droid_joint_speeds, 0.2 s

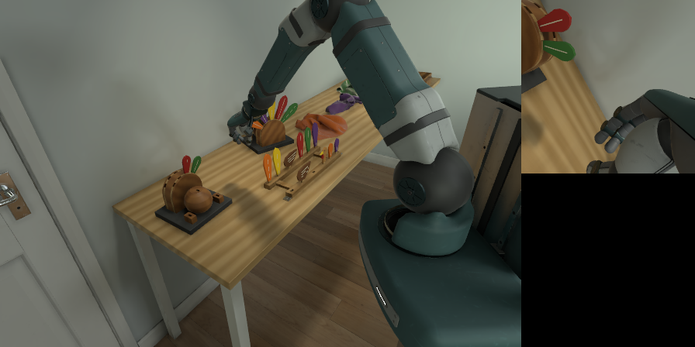R joints 57 36 100 -1 -28, 408 -544 204, -13 -33 -94, 82 -57 9, 20, tips 15 29 124, 24 64 126, 6 64 125. Torso joints 703. Base. Camera 318 427 653, 4 -86 -52, -100 0 -7

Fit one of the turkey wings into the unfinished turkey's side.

[0.38, -0.14, 0.56, -0.59, -0.47, 0.79, 0.000, 0.000, 0.000, 0.000, 0.000, 0.000, 0.000, 0.000, 0.000, 0.000, 0.000, 0.000, 0.00]
